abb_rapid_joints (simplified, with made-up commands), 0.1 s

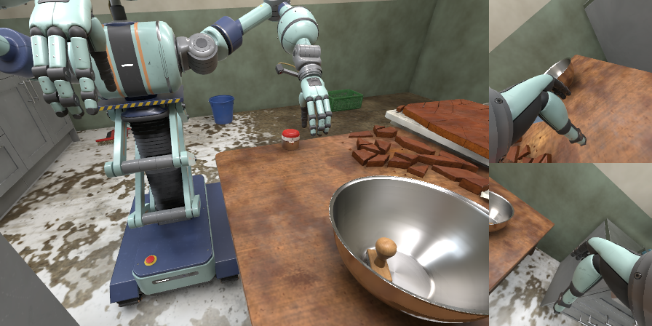R joints 115 11 -85 88 -102 92 -103, 548 53 923, 0 0 -100, 100 0 0, 96, tips 15 -12 123, 21 106 124, 4 106 125, -13 107 122. L joints 44 125 -65 129 108 -15 -9, 364 486 738, 20 -3 -98, -97 16 -20, 90, tips 15 5 125, 21 -99 126, 4 -99 125, -12 -99 122. Torso joints 120. Camera 927 190 1007, -84 16 -53, 21 98 -5
T_ROB_R: MoveAbsJ [115.1,10.6,-85.1,88.1,-102.5,92.2,-103.3], v10, fine, tool0;
T_ROB_R: g_MoveTo 96.0;
T_ROB_R: Set_thumb [14.9,-12.0,123.1];
T_ROB_R: Set_index [21.1,105.6,124.2];
T_ROB_R: Set_middle [3.9,106.3,125.3];
T_ROB_R: Set_ring [-12.6,106.7,121.6];
T_ROB_L: MoveAbsJ [44.4,125.2,-65.0,128.8,108.2,-14.6,-8.9], v10, fine, tool0;
T_ROB_L: g_MoveTo 89.6;
T_ROB_L: Set_thumb [15.0,5.5,124.6];
T_ROB_L: Set_index [20.8,-99.4,125.5];
T_ROB_L: Set_middle [3.8,-98.9,125.5];
T_ROB_L: Set_ring [-12.4,-99.2,121.9];
Set_torso [120.4];

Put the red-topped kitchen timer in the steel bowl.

T_ROB_L: MoveAbsJ [57.2,130.5,-78.4,132.3,114.6,-17.7,-22.7], v600, fine, tool0;
T_ROB_L: g_MoveTo 89.2;
T_ROB_L: Set_index [20.5,-99.1,125.5];
T_ROB_L: Set_middle [3.8,-98.6,125.4];
T_ROB_L: Set_ring [-12.4,-99.4,121.8];
